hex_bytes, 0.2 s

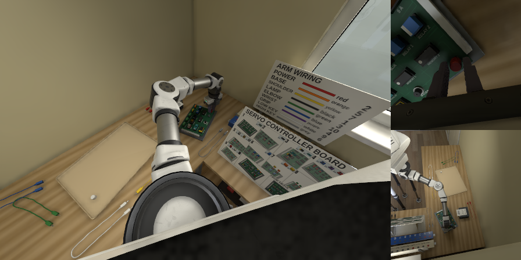R 108 638 615, 0 100 0, 81 0 59, 24. Base. Head -15 55. Camera 688, 0 82 57, 100 0 0

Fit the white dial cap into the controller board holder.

8047D2794800800800C8B800800800800800
